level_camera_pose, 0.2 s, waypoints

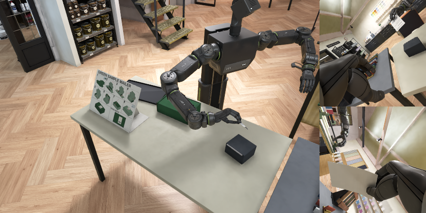R 334 728 787, 85 43 -32, 53 -75 40, 0, tips 13 34 103, 18 45 105, 4 43 104, -10 42 102, -23 43 91. L 780 771 1077, -17 91 -39, 36 42 83, 44, tips 13 -11 105, 18 -68 105, 4 -68 105, -11 -68 102, -23 -70 92. Base. Camera 1023, -3 62 78, 100 5 0
R583682447585543468553425540000t500500500i500500500m500500500r500500500l500500500 L695693519483591461536542583044t500500500i500500500m500500500r500500500l500500500 B500500500

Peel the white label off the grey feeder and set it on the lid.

R583675447t502504499i500494498m500497499l500501500 L695686519483591461536542583044
